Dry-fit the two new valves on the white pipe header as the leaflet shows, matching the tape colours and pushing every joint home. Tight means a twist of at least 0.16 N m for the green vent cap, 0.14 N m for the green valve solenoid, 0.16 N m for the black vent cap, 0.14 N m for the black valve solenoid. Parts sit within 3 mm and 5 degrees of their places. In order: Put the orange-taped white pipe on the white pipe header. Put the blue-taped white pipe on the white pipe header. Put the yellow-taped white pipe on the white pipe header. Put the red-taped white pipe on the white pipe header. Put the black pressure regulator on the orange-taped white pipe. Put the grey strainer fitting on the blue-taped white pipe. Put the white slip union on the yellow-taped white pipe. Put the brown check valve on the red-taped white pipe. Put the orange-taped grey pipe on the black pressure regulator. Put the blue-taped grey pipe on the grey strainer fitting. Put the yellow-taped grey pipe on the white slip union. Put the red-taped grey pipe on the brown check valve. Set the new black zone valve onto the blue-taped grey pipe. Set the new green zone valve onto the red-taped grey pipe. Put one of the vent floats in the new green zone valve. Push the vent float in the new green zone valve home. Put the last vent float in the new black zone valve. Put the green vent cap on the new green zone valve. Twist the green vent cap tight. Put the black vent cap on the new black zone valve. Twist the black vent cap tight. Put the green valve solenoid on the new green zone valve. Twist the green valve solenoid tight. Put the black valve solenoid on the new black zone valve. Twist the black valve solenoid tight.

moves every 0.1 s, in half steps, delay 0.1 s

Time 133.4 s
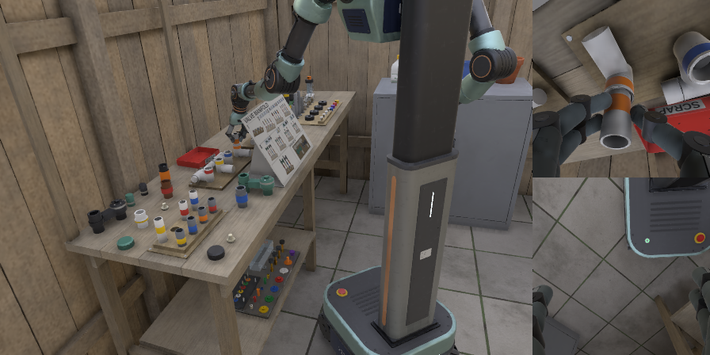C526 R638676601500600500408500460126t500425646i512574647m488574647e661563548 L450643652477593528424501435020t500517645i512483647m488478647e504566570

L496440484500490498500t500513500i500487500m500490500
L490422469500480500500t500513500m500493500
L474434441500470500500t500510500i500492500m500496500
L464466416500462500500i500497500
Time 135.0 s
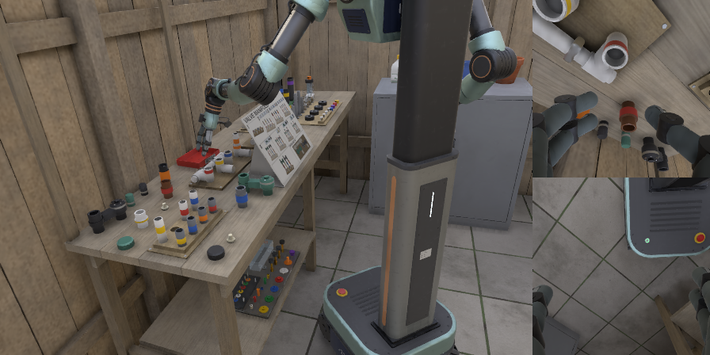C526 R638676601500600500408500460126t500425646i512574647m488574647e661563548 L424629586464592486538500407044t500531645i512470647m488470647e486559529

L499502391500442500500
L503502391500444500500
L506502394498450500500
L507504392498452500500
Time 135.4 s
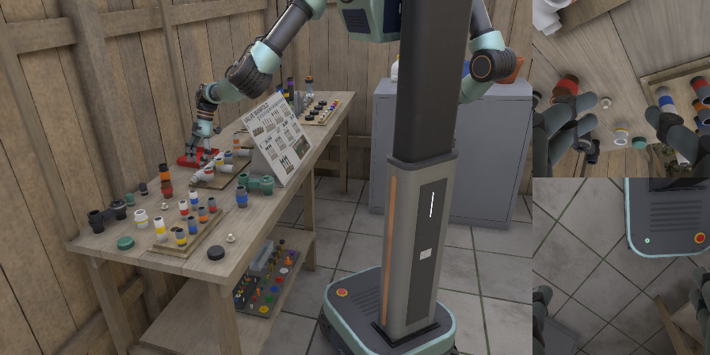C526 R638676601500600500408500460126t500425646i512574647m488574647e661563548 L423630563472592472572500430044t500531645i512470647m488470647e481550517

L505508394498456500500
L506516400498460500500
L505524431500472500500
L505526461500482500500
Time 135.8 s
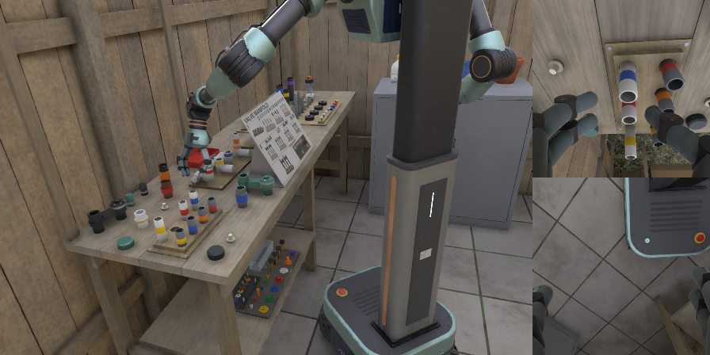C526 R638676601500600500408500460126t500425646i512574647m488574647e661563548 L423633541483591463590500457044t500531645i512470647m488470647e477540508

L504516485
hold
hold
hold
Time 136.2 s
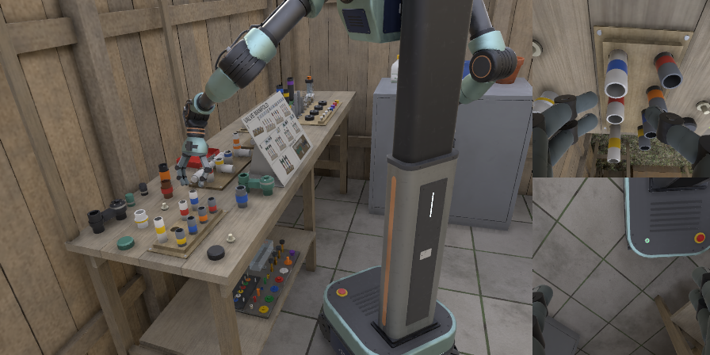C526 R638676601500600500408500460126t500425646i512574647m488574647e661563548 L424637536486591462593500464044t500531645i512470647m488470647e478541508

hold
hold
L500498502
hold
hold
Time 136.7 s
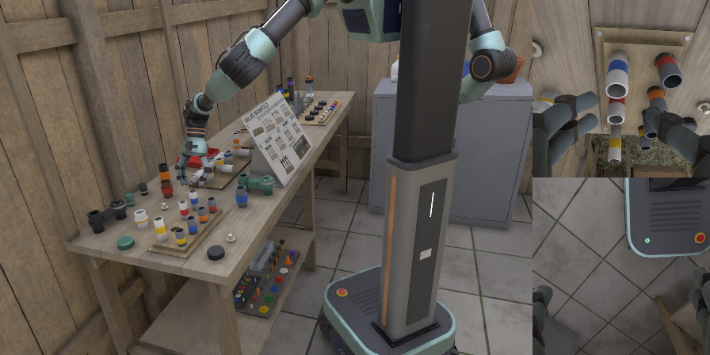C526 R638676601500600500408500460126t500425646i512574647m488574647e661563548 L424637536486591462593500464044t500531645i512470647m488470647e478541508

hold
L500522500t500496500i500505500m500505500
L500544500
L504550501500498500500t500496500i500505500m500505500
L502536502t500496500i500505500m500505500
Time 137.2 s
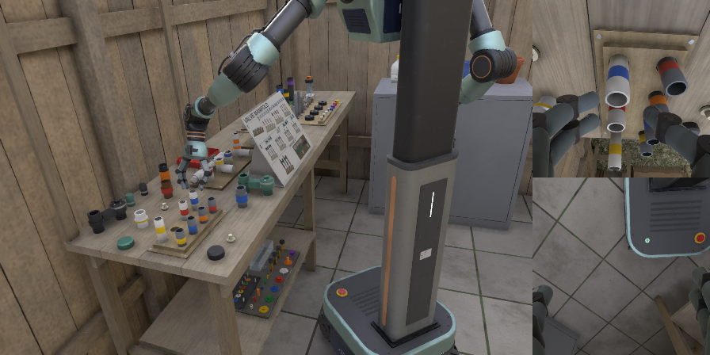C526 R638676601500600500408500460126t500425646i512574647m488574647e661563548 L423642536486591462593500464039t500529645i512473647m488473647e480546511

L502524502t500496500i500505500m500505500
L502514502t500496500i500505500m500505500
Lt500496500i500505500m500505500
Lt500496500i500505500m500505500
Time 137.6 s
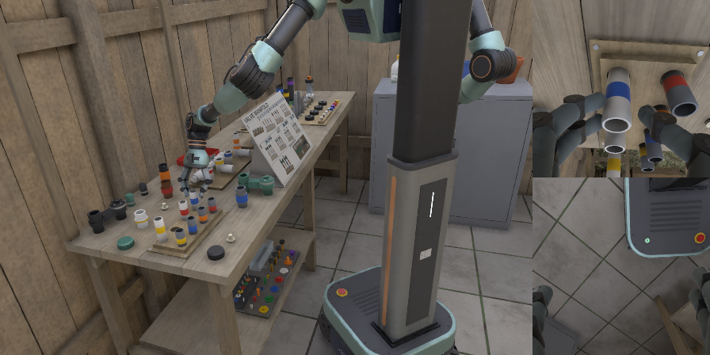C526 R638676601500600500408500460126t500425646i512574647m488574647e661563548 L423648536486591462594500465029t500524645i512478647m488478647e483551515

Lt500496500i500505500m500505500
Lt500496500i500505500m500505500
Lt500501500i500501500m500501500
Lt500487495i500510496m500510496
